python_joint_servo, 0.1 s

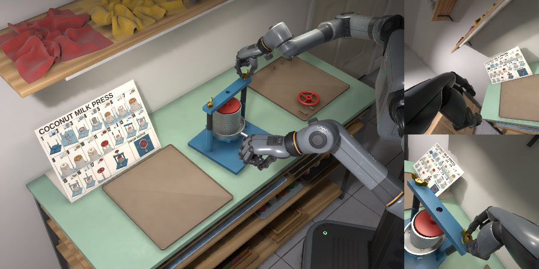R joints 33 58 -39 120 32 -82 68, 588 -212 1057, 2 2 -100, 98 -21 2, 5, tips 16 32 123, 25 61 124, 6 45 64, -14 43 56. L joints -24 71 39 137 61 -62 33, 489 398 1232, 34 0 -94, -94 0 -34, 24, tips 17 -18 124, 26 -74 125, 6 -44 75, -13 -40 66. Torso joints 754. Base. Camera 430 1316 2236, 15 -70 -70, -98 -21 0
right.servo_j([0.570, 1.006, -0.681, 2.088, 0.552, -1.439, 1.182])
right.gripper.move(0.005)
right.move_thumb(0.016, 0.032, 0.123)
right.move_index(0.025, 0.061, 0.124)
right.move_middle(0.006, 0.045, 0.064)
right.move_ring(-0.014, 0.043, 0.056)
left.servo_j([-0.427, 1.246, 0.678, 2.398, 1.064, -1.078, 0.568])
left.gripper.move(0.024)
left.move_thumb(0.017, -0.018, 0.124)
left.move_index(0.026, -0.074, 0.125)
left.move_middle(0.006, -0.044, 0.075)
left.move_ring(-0.013, -0.040, 0.066)
torso.move(0.754)
base.move(0.000, 0.000, 0.000)

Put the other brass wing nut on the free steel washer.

right.servo_j([0.570, 1.005, -0.682, 2.088, 0.551, -1.439, 1.183])
right.gripper.move(0.007)
right.move_thumb(0.015, 0.029, 0.123)
right.move_index(0.025, 0.062, 0.124)
right.move_middle(0.006, 0.045, 0.063)
right.move_ring(-0.013, 0.043, 0.056)
left.move_index(0.025, -0.073, 0.125)
